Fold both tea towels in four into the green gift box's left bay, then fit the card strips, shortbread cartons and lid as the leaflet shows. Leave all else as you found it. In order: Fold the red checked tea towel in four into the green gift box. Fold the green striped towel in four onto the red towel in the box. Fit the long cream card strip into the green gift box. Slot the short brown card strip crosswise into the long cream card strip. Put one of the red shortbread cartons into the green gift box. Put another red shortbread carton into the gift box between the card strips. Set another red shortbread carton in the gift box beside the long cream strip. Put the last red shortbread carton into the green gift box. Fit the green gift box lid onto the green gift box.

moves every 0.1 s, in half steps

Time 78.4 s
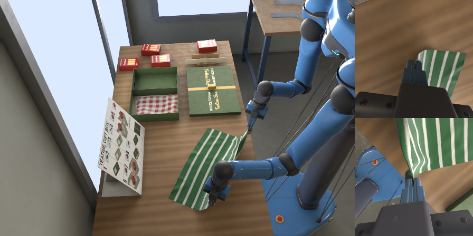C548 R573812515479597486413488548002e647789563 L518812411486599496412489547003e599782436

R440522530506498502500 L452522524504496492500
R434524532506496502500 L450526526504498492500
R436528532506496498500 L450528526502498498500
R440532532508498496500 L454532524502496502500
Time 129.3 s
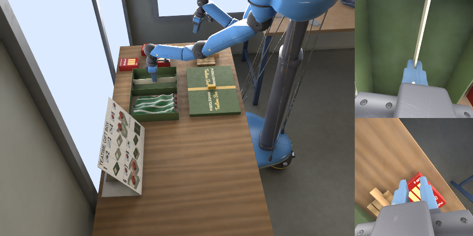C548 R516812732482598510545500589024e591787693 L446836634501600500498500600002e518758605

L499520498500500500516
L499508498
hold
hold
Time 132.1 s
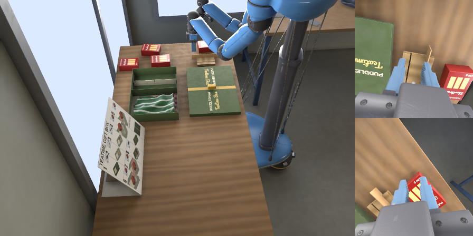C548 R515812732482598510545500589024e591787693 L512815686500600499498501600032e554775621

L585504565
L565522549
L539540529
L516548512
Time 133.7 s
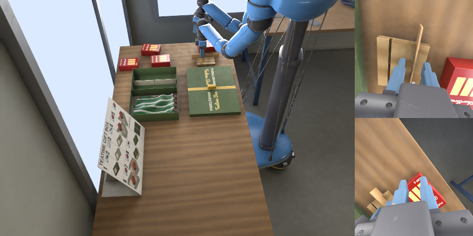C548 R516812732482598510545500589024e591787693 L525837696500600500498500600032e560775624

L500516500
hold
hold
L500500500500500500468
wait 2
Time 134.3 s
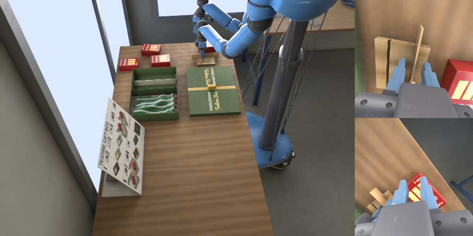C548 R516812732482598510545500589024e591787693 L525838696500600500498500600032e560775624

hold
hold
hold
hold
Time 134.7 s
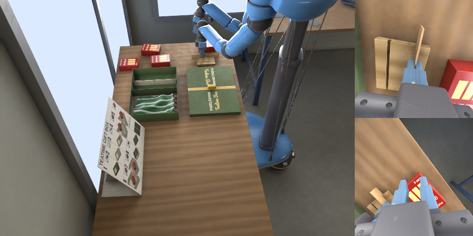C548 R515812732482598510545500589024e591787693 L524838696500600500498500600002e560775624

hold
L500470500
L499440498500498500500
L494420493500496500500
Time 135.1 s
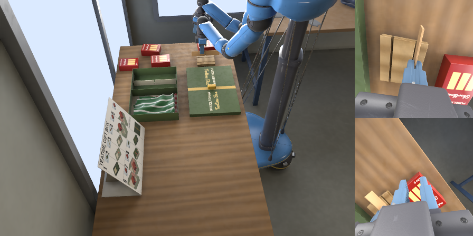C548 R515812732482598510545500589024e591787693 L524829696500600500497500600002e560775624

L483416484500490500500
L459436463499474498500
L433464443498460499500
L420486430498452501500
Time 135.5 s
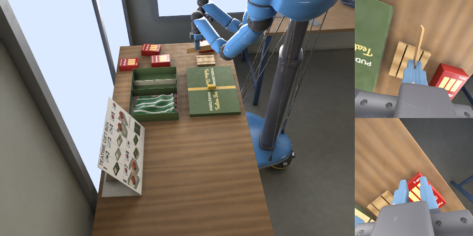C548 R516812732481598510545500589024e591787693 L513817686500600500475500597002e556775622

L414496425500448500500
L416500425500448500500
L417498427498450501500
L417498427498450501500
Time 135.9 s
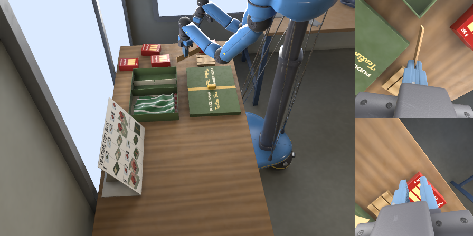C548 R515812732482598510545500589024e591787693 L497817672501600500443501582002e549776615

L415500427500450500500
L417500427501452502500
L416500425499452502500
L416500425498452501500
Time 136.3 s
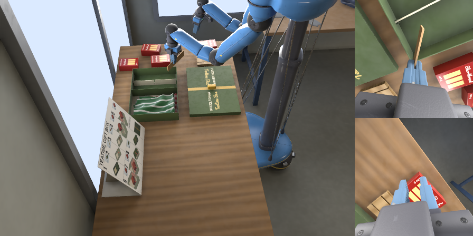C548 R515812732482598510545500589024e591787693 L475817653501600500414501551002e541774609

L417498427500454500500
L417498427501454502500
L417498427499454502500
L419498426498454501500
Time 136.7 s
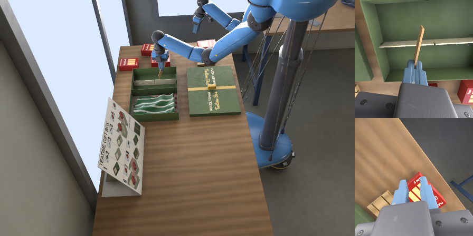C548 R516812732482598510545500589024e591787693 L457817637501600499401501517002e530769605

L424502431500456500500
L446514452501470502500
L473522476501486502500
L492516492
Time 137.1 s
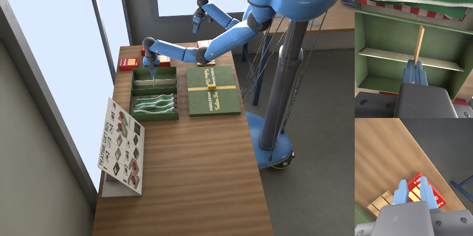C548 R515812732482598510545500589024e591787693 L446821628501600500400501498002e521763601

L500504500500498500500
hold
hold
L499508498496500501500
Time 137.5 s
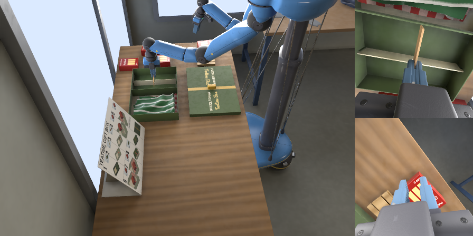C548 R516812732482598510545500589024e591787693 L446821628501600500400501497002e521763601

L498514499494500500500
L499512504
L501508510
L500510508
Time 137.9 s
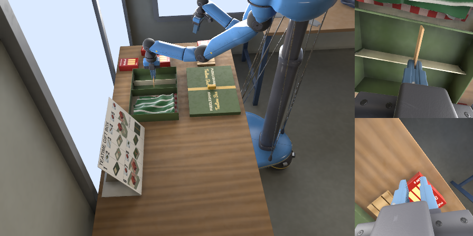C548 R515812732482598510545500589024e591787693 L446824629501600497400501497002e520762602

L499512502504500501500
L500516500
L501518498
L499516498502500499500
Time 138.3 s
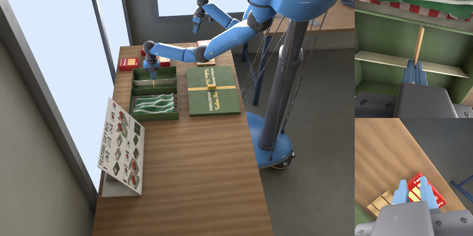C548 R515812732482598510545500589024e591787693 L446828629501600499400501497002e520762602

L499514498
hold
hold
L502500499
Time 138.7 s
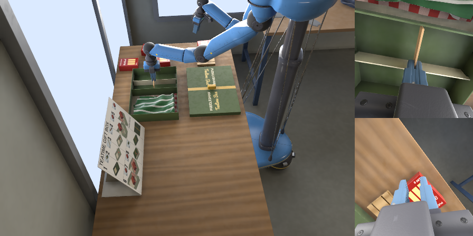C548 R515812732482598510545500589024e591787693 L446829629501600500400501497002e520762602

hold
hold
hold
L500506500
L500514500
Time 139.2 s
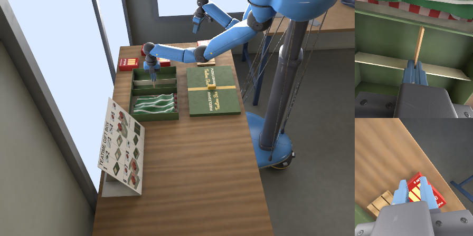C548 R515812732482598510545500589024e591787693 L446830629501600500400501497002e520762602

L500516500
L500514500
L500512500
L500510500
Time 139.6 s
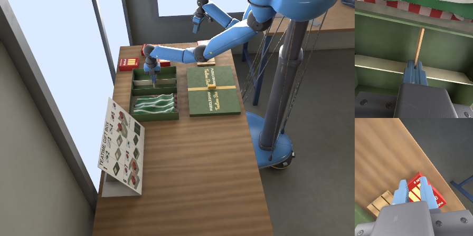C548 R515812732482598510545500589024e591787693 L446833629501600500400501497002e519761602

L500506500
hold
hold
L502508499
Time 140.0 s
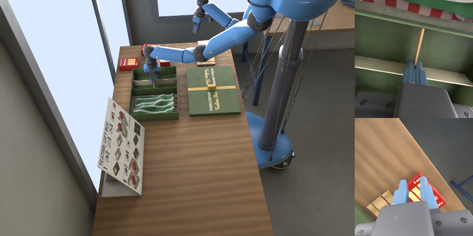C548 R515812732482598510545500589024e591787693 L446834629501600500400501497002e519761602

L502516499
L500518500
L500516500500500500514
L500510500
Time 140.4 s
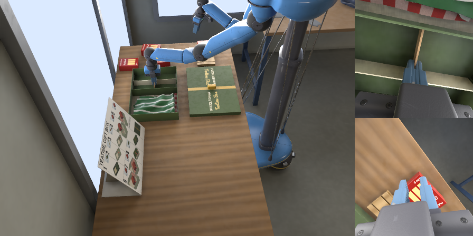C548 R515812732482598510545500589024e591787693 L446837629501600500400501497002e518760602

hold
hold
hold
hold
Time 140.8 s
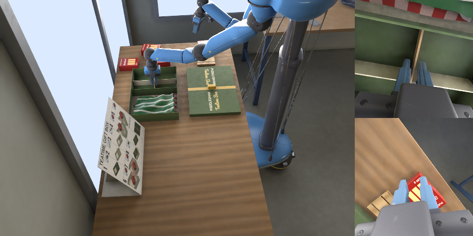C548 R515812732482598510545500589024e591787693 L446838629501600500400501497016e518759602

hold
hold
R519502493499484498518 L500474500
R538504486499468496539 L500448500500502500500
R549504483498462494500 L505426497499508502500
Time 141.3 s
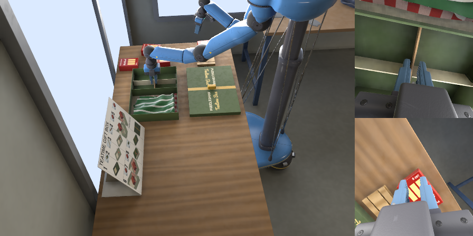C548 R519813731482598507534499594024e594788692 L446833629501600500400501498016e520761602

R551506482499458496540 L514418490499518502500
R553508482501458498540 L526432483497540503500
R551512482502460499540 L537454474495558505500
R540528487499466496540 L542474470493566506500
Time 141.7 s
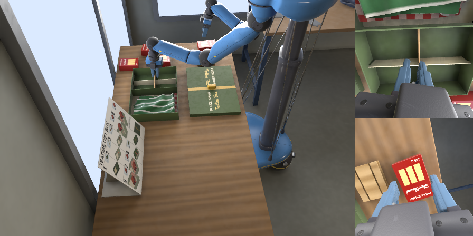C548 R531815727482598502503498600068e603790688 L451818625497600498403497525016e527769599

R527544493498476492500 L544486470493568506500
R513550495498488494500 L542492472493568506500
R506546498 L542494472493568506500
R502526499 L542494472493568506500
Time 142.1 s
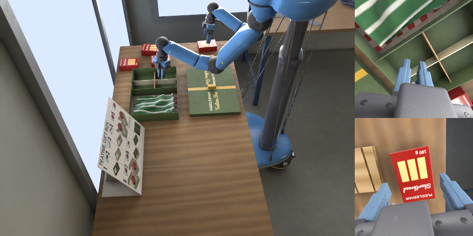C548 R534825726486599499491500600094e607790685 L460815619490599497429495571016e539778595

L542494472495568505500
L542492472495568505500
L542492472493568506500
L542494472493568506500
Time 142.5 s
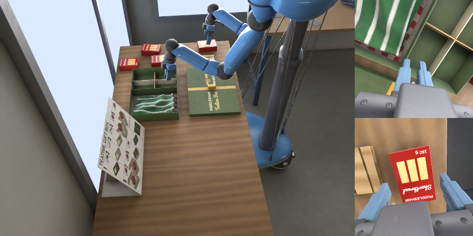C548 R535826726486599499492500600094e608790685 L470814613484599500475496597016e551784590

L543494474493568506500
L539492475495564505500
L534494479495554505500
L520498489497530503500
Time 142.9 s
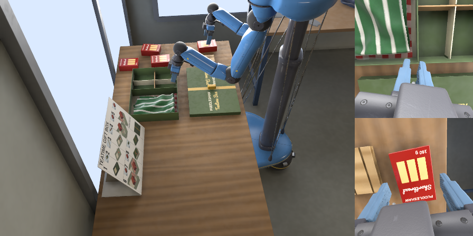C548 R535826726486599499492500600094e608790685 L478812607480598505522500597016e561787585

L505500497500510500500
L500500500500502500500
hold
R500502500
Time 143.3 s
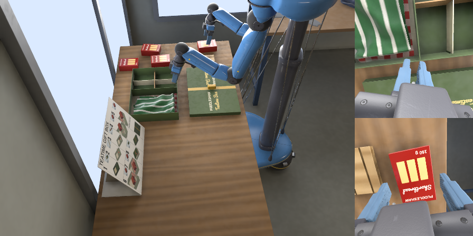C548 R534826726486599499492500600094e608790685 L479812607480598505527500596016e562788585

R500516500499498498500
R500528500
R499530502498498501500
R501526502
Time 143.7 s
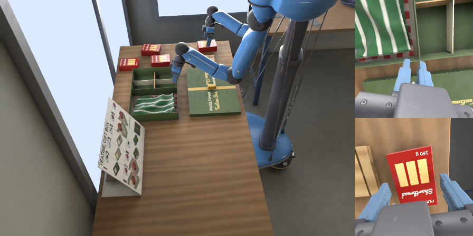C548 R534831726487599498490500600094e608790685 L479812607480598505527500596016e562788585

R500522500
R499520498
R500512500
hold
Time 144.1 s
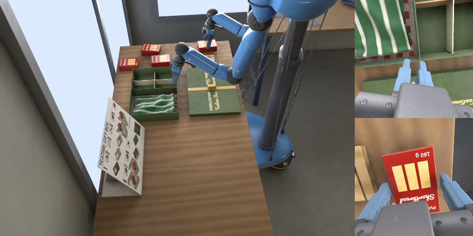C548 R534835726486599498490501600094e609790684 L479812607480598505526500596016e562788585

hold
R500498500500500500460
R500500500500500500460
R500500500500500500460
R500498500500500500460
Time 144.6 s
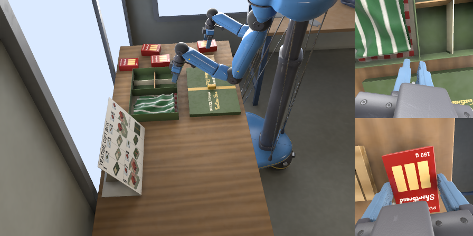C548 R534835726486599498490501600083e609790684 L479812607480598505526500596016e562788585

R500498500502500499490
R500500500502500499490
R500500500500500500490
hold
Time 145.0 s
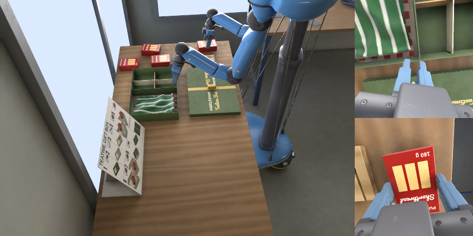C548 R534835726486599498490500600082e609790684 L479812607480598505526500596016e562788585

hold
hold
hold
R500474500
R500446500
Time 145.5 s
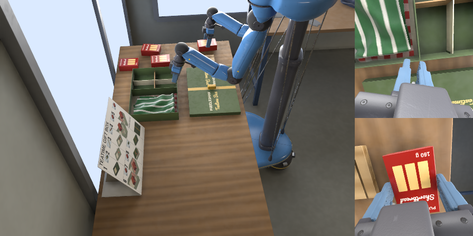C548 R534831726486599498490500600082e608790684 L479812607480598505526500596016e562788585

R500426500501500502500
R500420500501500504500
R500428500504500507500
R502444499506500509500
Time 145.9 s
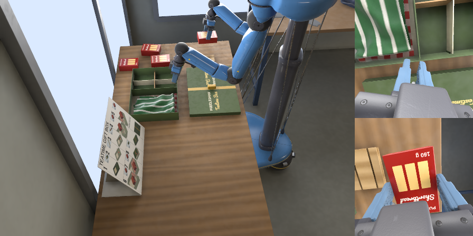C548 R534816726482598501490497599082e606790686 L479812607480598505526500596016e562788585

R501470498503500505500
hold
hold
hold
hold
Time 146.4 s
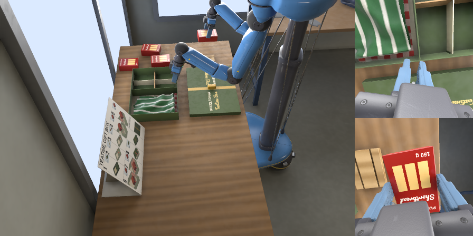C548 R534814726481598501490497599082e606790686 L479812607480598505526500596016e562788585

B500499506
B499496516
B498494527
B497492537
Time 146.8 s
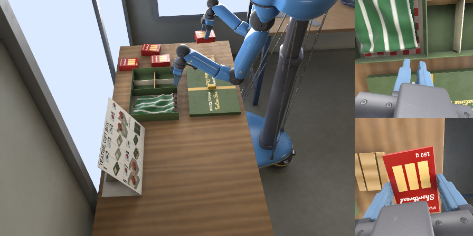C548 R529814722481598500484497599082e604790687 L481812600479598504520500598016e564788584

B497490546
B497488555
B496486563
B496485569
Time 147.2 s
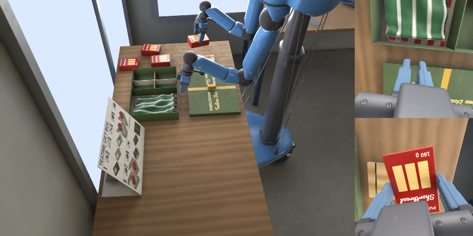C548 R516814710481598497467497594082e597790689 L491812582479598500503500600016e575787580

B496484573
B496483576
B495483577
B496484576
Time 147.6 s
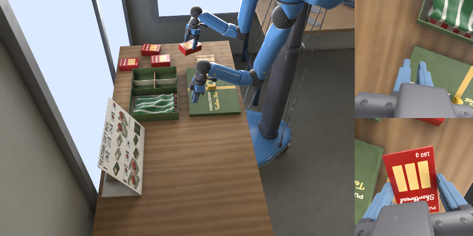C548 R503814692482598493446497584082e587790689 L508812561479598495479500598016e590788579

B496484574
R500498500 B496484571
B496486565
B497488558
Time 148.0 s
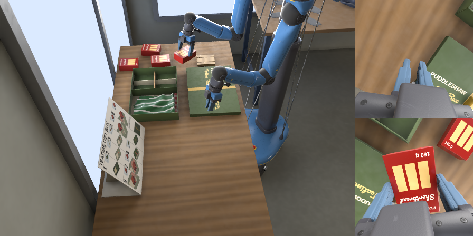C548 R495813673484598489429497571082e577790688 L528812546481598491459500591016e604788581

B497490549
B497491540
B498493530
B499496519
